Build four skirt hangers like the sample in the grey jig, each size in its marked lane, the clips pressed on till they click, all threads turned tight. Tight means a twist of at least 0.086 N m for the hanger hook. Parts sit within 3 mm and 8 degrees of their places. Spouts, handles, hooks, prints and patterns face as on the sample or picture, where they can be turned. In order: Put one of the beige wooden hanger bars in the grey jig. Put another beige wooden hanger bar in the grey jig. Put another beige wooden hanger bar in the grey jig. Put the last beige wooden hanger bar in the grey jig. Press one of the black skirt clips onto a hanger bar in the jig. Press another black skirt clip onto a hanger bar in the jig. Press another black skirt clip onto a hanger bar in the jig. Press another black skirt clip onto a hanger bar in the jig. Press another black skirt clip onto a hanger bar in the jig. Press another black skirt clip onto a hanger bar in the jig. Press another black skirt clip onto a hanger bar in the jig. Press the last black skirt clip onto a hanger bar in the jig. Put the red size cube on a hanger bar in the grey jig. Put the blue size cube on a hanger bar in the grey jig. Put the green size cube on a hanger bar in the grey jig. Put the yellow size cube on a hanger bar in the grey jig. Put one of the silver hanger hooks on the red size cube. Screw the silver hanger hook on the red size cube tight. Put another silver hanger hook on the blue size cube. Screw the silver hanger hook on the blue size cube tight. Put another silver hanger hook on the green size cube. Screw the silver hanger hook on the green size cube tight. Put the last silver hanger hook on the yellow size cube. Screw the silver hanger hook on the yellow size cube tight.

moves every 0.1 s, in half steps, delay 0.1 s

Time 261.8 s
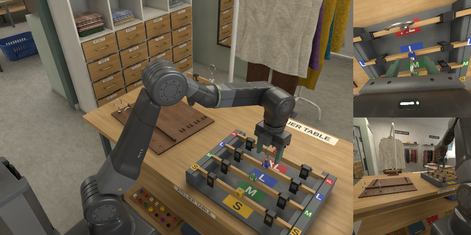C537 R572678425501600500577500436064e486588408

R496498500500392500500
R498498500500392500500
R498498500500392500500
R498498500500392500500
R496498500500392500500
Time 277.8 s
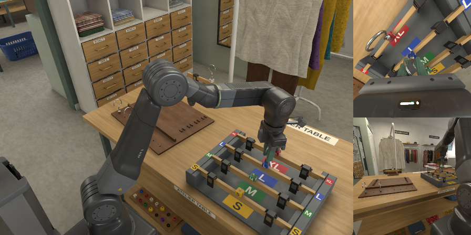C537 R572678425500600500503500400009e486588408

R496498500500608500500
R498498500500608500500
R498498500500608500500
R498498500500608500500
R498498500502608500500
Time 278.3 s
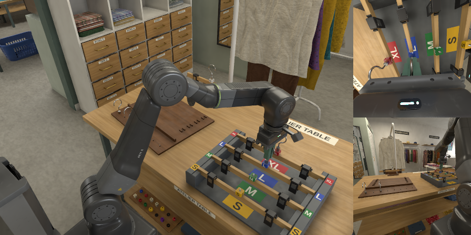C537 R572678425500600500416500446004e486588408

R498498500502608500500
R498498500502608500500
R498498500502608500500
R498498500502608500500
R500498500502610500500
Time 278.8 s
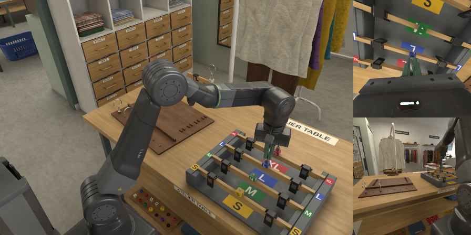C537 R572678425500600500411500545004e486588408

R500498502502610500500
R500498502500608500500
R500498500502608498500
R500498500502608498500
R500498498502608498500
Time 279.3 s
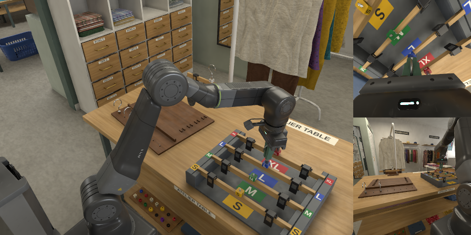C537 R572678425500600500494500600004e486588408

R500498498500608500500
R500498498500608500500
R500498498500608500500
R498498498500608500500
R498498496500608500500
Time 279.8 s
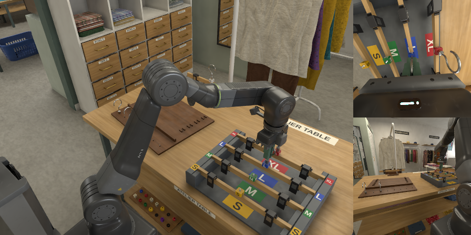C537 R572678426500600500583500556004e487588408

R498498498500608500500
R498498498500608500500
R498498498500608500540
R498498498500610500540
R498498498498602502540
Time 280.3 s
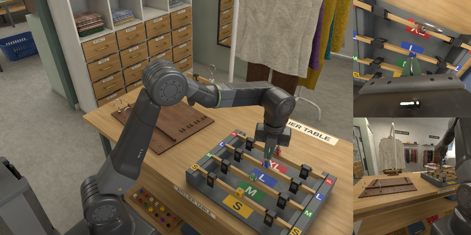C537 R572678425501600501590500457004e486588408

R496498498498562502540
R496500500500520500539
hold
R498498500
hold
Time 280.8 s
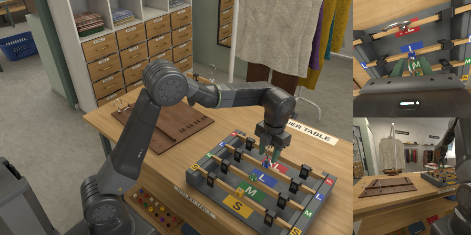C537 R572678425500600500559500419044e486588408

hold
hold
R498498500500454498500
R498498500500408498500
R496498500500394500500
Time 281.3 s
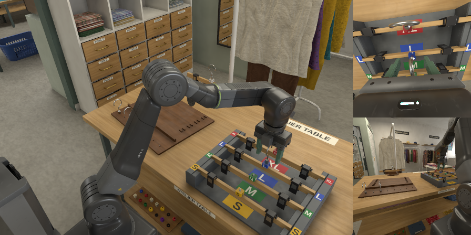C537 R572678425501600500577500436064e486588408

R496498500500392500500
R498498500500392500500
R498498500500392500500
R498498500500392500500
R498498498500392498500
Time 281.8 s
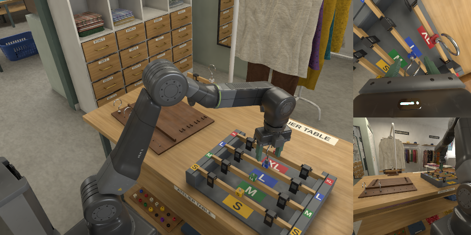C537 R572678425500600500594500534064e486588408

R498498498500392498500
R496498500500392500500
R496498500500392500500
R498498500500392500500
R498498500500392500500
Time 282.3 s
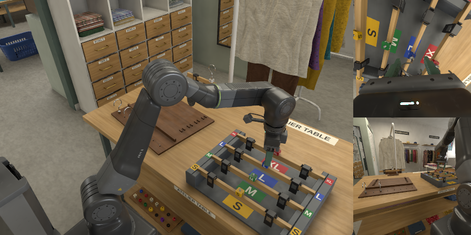C537 R572678425500600501518499598064e486588408

R498498500500392498500
R498498500500392498500
R496498500498392500500
R496498500498392500500
R498498500500392500500
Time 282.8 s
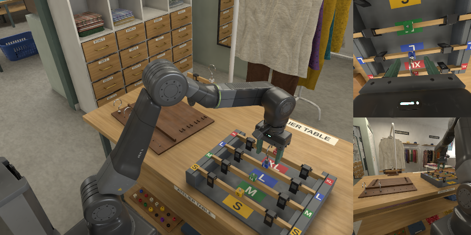C537 R572679425500600500424500566064e486588408

R498498498500392500500
R498498500500392498500
R496498500500392498500
R496498500500392500500
R498498500500392500500
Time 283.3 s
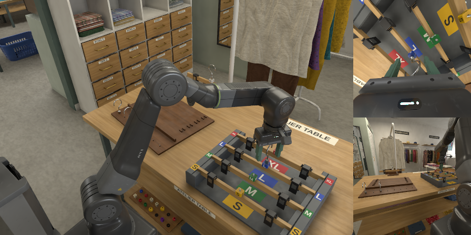C537 R572678425501600500405500468064e486588408

R498498500500392500500
R498498498500392500500
R498498500500392500460
R498498500500392498460
R496498500500400498460
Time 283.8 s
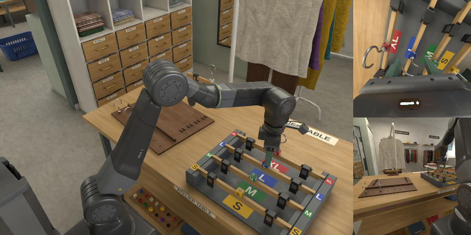C537 R572679425500600500480500402064e487589408

R496498500500438500460
R498498500500478500466
hold
R496498498500508500500
R496498500500544500500
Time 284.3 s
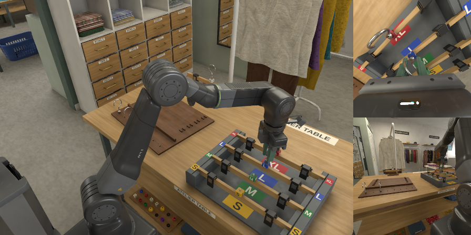C537 R572678425500600500518500402018e486588408

R498498500500582500500
R498498500500598500500
R498498500500602500500
R498498500500602500500
R498498500500602500500
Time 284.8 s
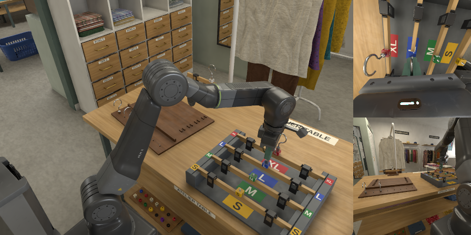C537 R572678425500600500441500420004e487588408

R498498500500602500500
R498498500500602500500
R498498500500600500500
R496498500500600500500
R496498500500602500500
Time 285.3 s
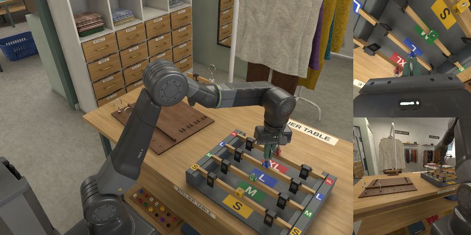C537 R572678425500600500400500504004e487589408

R498498500500602500500
R498498500500602500500
R498498500502602500500
R496498500502602500500
R498498500500602500500
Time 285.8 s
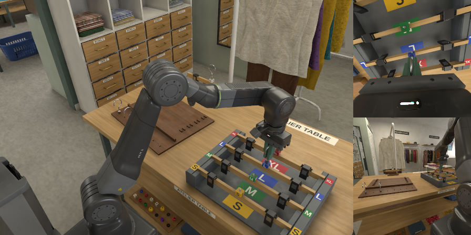C537 R572679425500600500448500585004e487588408

R498498500500600500500
R498496498502600500500
R498496498502602500500
R498498500500600500500
R498500500500582500500
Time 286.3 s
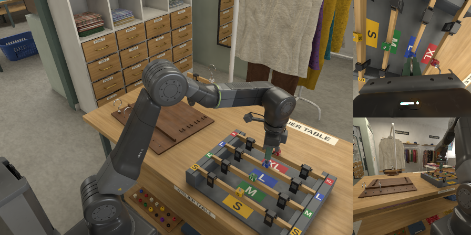C537 R572678425500600500541500591004e486588408

R498498500500560500500
R498498498500534500500
hold
hold
R498498500500504500528
hold
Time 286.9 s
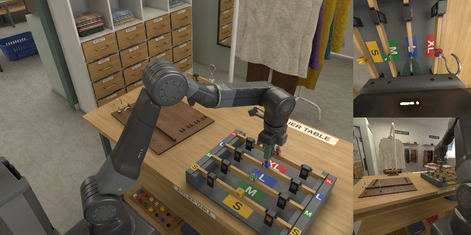C537 R572678425500600500570500571004e486588408

hold
hold
hold
hold
hold
hold
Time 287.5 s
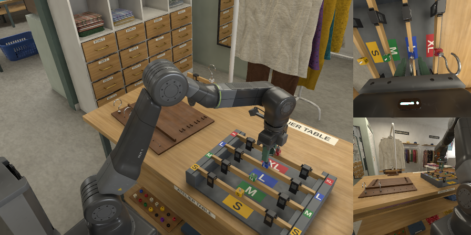C537 R572678425500600500572500570032e487589408

R496478498
R496454500500498498500
R494426502500494498500
R492406504500488500500
R480398510500484500500
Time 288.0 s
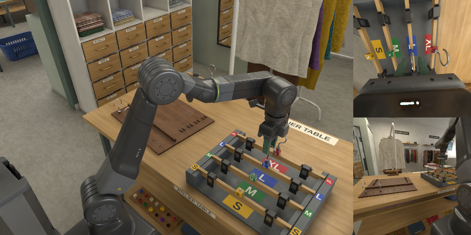C537 R572666425501600500569500572032e484586407

R466404520500480500500
R446420536500476500500
R430442548500476500500
R416470554500478500500
R410492556500478502500
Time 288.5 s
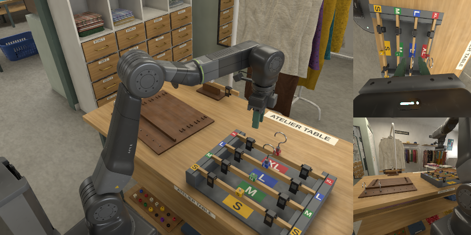C537 R558645435501600500553499585032e472580406

R410502558500478502500
R410506560500478500500
R410508560502478500500
R410508558502476500500
R410508558500476500500
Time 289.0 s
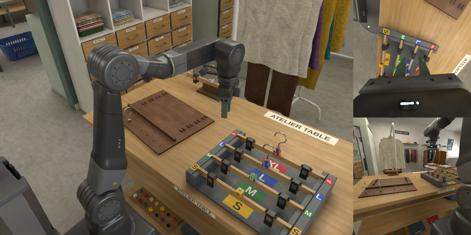C537 R534647451501600500534500594032e455575405

R410508558500478500500
R410508558500478502500
R412506558500478502500
R412508558502478500500
R412508558502478500500
